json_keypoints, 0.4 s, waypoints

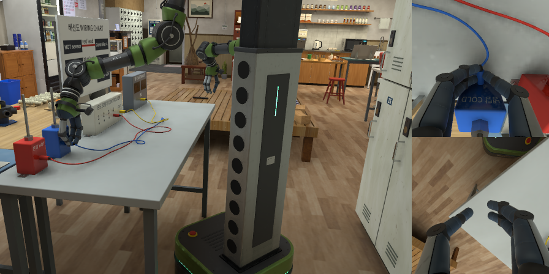R 490 -218 108, 0 0 -100, -20 98 0, 25, tips 0 -22 146, 12 20 147, -12 20 147. L 152 663 54, 2 1 -100, -65 76 0, 5, tips 0 12 144, 12 -9 146, -12 -11 147. Base. Camera -994 958 437, 75 -58 -31, -60 -80 3
{"right": {"points": [489.8, -218.0, 228.2, 494.2, -240.4, 108.3, 485.3, -196.4, 108.2], "thumb": [0.0, -21.7, 145.6], "index": [11.5, 20.4, 146.8], "middle": [-11.5, 20.3, 146.7]}, "left": {"points": [150.2, 661.2, 174.3, 144.0, 672.1, 54.3, 160.3, 653.2, 54.4], "thumb": [0.0, 12.2, 144.2], "index": [11.5, -9.0, 146.3], "middle": [-11.5, -10.6, 146.6]}, "base": [0.0, 0.0, 0.000]}

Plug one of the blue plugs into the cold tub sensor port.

{"right": {"points": [490.9, -217.1, 228.0, 495.1, -239.4, 108.0, 486.3, -195.7, 107.9], "thumb": [0.0, -21.8, 145.7], "index": [11.5, 20.1, 146.7], "middle": [-11.5, 20.8, 146.8]}, "left": {"points": [149.5, 661.2, 175.3, 145.7, 671.2, 55.3, 158.8, 656.0, 55.3], "thumb": [0.0, -9.4, 132.5], "index": [11.5, 8.1, 138.1], "middle": [-11.5, 9.3, 137.6]}, "base": [0.2, 0.2, -0.001]}
